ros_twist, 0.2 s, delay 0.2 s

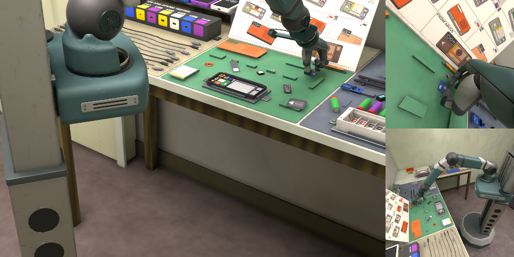R 720 266 7, 8 -6 -99, 88 47 4, 4, tips 18 33 106, 18 61 108, 6 43 74. Base. Camera -100 -1131 767, 26 82 -51, 95 -30 0

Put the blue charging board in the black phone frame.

twist: {linear: {x: 0.003, y: 0.000, z: -0.004}, angular: {x: 0.00, y: 0.00, z: 0.00}}
gripper: {position: 0.004}
thumb: {thumb_x: 0.000, thumb_y: 0.000, thumb_z: 0.000}
index: {index_x: 0.000, index_y: 0.000, index_z: 0.000}
middle: {middle_x: 0.000, middle_y: 0.000, middle_z: 0.000}
cmd_vel: {linear: {x: 0.000, y: 0.000}, angular: {z: 0.00}}
